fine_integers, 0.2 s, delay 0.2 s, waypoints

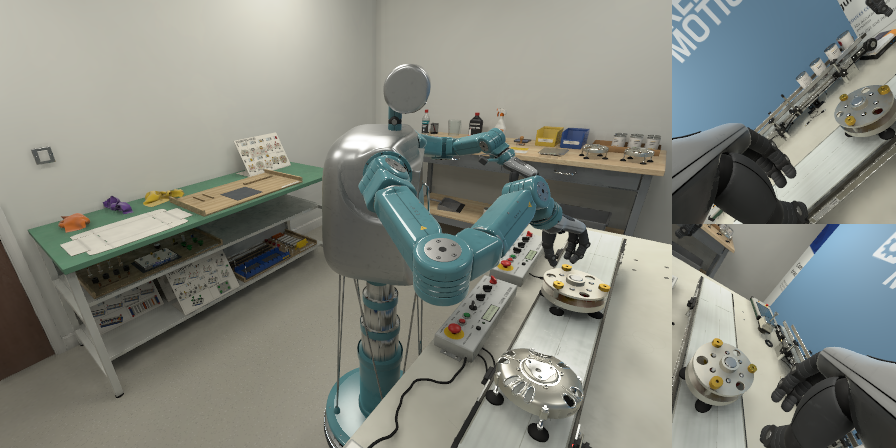R 450 -214 314, 16 7 -98, 90 41 17, 26, tips 15 26 124, 24 67 126, 6 67 125. L 452 204 315, 16 -8 -98, -89 42 -18, 26, tips 15 -26 125, 24 -67 125, 6 -67 125. Base. Camera 147 -1029 739, -26 88 -41, 96 26 -4
45046,-21385,31435,16423,25568,2229,2591,1503,2647,12428,2399,6727,12550,642,6748,12528,45248,20412,31517,-16258,25689,-2319,2605,1479,-2623,12461,2361,-6730,12530,649,-6727,12521,0,0,0

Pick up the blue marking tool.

45083,-21366,31385,16289,25688,2318,2693,1539,2528,12490,2416,6761,12555,644,6743,12532,45291,20428,31469,-16269,25703,-2286,2592,1463,-2635,12460,2364,-6760,12604,673,-6683,12529,-893,-5341,1336
